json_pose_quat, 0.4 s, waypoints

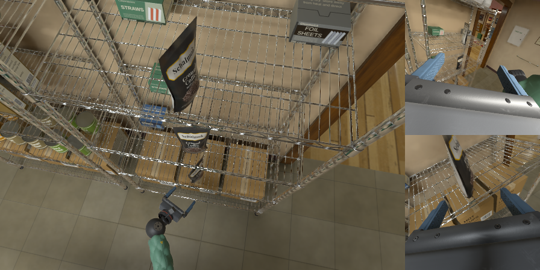R 491 -582 100, 30 -87 -39, -94 -33 0, 110. L 554 98 1043, -8 -99 -7, -100 8 2, 110. Camera 235 -543 1382, 34 -22 -92, -57 -82 -2
{"right": {"position": [0.491, -0.582, 0.100], "rotation": [0.320, 0.679, -0.483, 0.451], "gripper": 0.110}, "left": {"position": [0.554, 0.098, 1.043], "rotation": [0.506, 0.502, -0.531, 0.458], "gripper": 0.110}}

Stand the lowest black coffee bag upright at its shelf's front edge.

{"done": true}
